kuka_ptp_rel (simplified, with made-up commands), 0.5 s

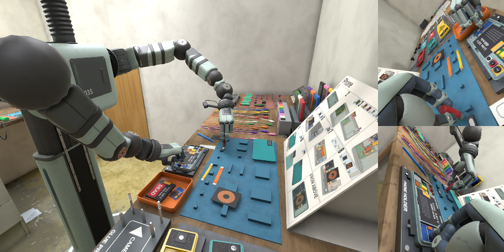R joints 99 26 29 125 -28 39 -92, 403 -10 21, 22 25 -94, 61 72 33, 0, tips 18 37 68, 14 40 105, 5 36 63, -9 34 56. L joints 103 42 44 85 7 -33 -105, 535 159 52, 5 -16 -99, -21 96 -17, 5, tips 12 -30 104, 19 -48 105, 5 -48 105, -9 -36 47. Torso joints 719. Base. Camera 615 -507 381, -29 88 -38, 95 29 -6

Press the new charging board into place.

R: PTP_REL {A1 2.90, A2 -0.79, A3 0.94, A4 0.01, A5 3.37, A6 -0.43, A7 4.29}
R: SET_index({index_x 0.5, index_y -1.0, index_z -0.4})
L: PTP_REL {A1 0.17, A2 0.18, A3 -0.06, A4 0.41, A5 0.03, A6 0.25, A7 -0.07}
L: GRIP(0.0)
